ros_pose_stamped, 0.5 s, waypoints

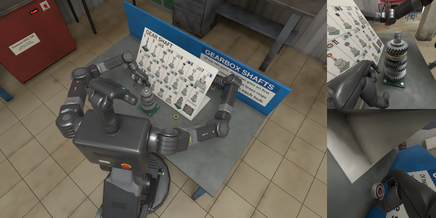R 594 -458 851, 40 -14 -91, 32 95 -1, 29, tips 15 17 124, 15 77 125, 6 45 63, -10 42 56, -22 42 51. L 463 20 876, -51 0 -86, 1 100 0, 39, tips 16 -10 115, 15 -84 116, 6 -44 74, -10 -40 66, -22 -39 60. Base. Camera -265 -270 1924, 50 10 -86, 18 -98 -1
right_pose: {position: {x: 0.5941, y: -0.4585, z: 0.8505}, orientation: {x: 0.156, y: 0.964, z: -0.037, w: 0.212}}
right_gripper: {position: 0.0293}
right_thumb: {thumb_x: 0.0154, thumb_y: 0.0167, thumb_z: 0.1242}
right_index: {index_x: 0.0153, index_y: 0.0773, index_z: 0.1252}
right_middle: {middle_x: 0.0063, middle_y: 0.0448, middle_z: 0.0628}
right_ring: {ring_x: -0.0101, ring_y: 0.0421, ring_z: 0.0562}
right_little: {little_x: -0.0219, little_y: 0.0420, little_z: 0.0511}
left_pose: {position: {x: 0.4630, y: 0.0203, z: 0.8759}, orientation: {x: -0.006, y: -0.964, z: 0.001, w: 0.265}}
left_gripper: {position: 0.0392}
left_thumb: {thumb_x: 0.0155, thumb_y: -0.0095, thumb_z: 0.1153}
left_index: {index_x: 0.0152, index_y: -0.0839, index_z: 0.1159}
left_middle: {middle_x: 0.0065, middle_y: -0.0436, middle_z: 0.0741}
left_ring: {ring_x: -0.0101, ring_y: -0.0402, ring_z: 0.0659}
left_little: {little_x: -0.0216, little_y: -0.0390, little_z: 0.0598}
base: {forward: 0.0000, left: 0.0000, turn_left: 0.000}

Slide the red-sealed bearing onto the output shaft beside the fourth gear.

right_pose: {position: {x: 0.5130, y: -0.5015, z: 0.9546}, orientation: {x: 0.090, y: 0.972, z: -0.021, w: 0.215}}
right_gripper: {position: 0.0138}
right_thumb: {thumb_x: 0.0164, thumb_y: 0.0383, thumb_z: 0.1196}
right_index: {index_x: 0.0175, index_y: 0.0548, index_z: 0.1204}
right_middle: {middle_x: 0.0063, middle_y: 0.0448, middle_z: 0.0627}
right_ring: {ring_x: -0.0102, ring_y: 0.0421, ring_z: 0.0561}
right_little: {little_x: -0.0215, little_y: 0.0419, little_z: 0.0511}
left_pose: {position: {x: 0.4626, y: 0.0201, z: 0.8761}, orientation: {x: -0.006, y: -0.964, z: 0.000, w: 0.264}}
left_gripper: {position: 0.0394}
left_thumb: {thumb_x: 0.0155, thumb_y: -0.0094, thumb_z: 0.1153}
left_index: {index_x: 0.0152, index_y: -0.0839, index_z: 0.1158}
left_middle: {middle_x: 0.0057, middle_y: -0.0431, middle_z: 0.0738}
left_ring: {ring_x: -0.0101, ring_y: -0.0402, ring_z: 0.0658}
left_little: {little_x: -0.0214, little_y: -0.0390, little_z: 0.0598}
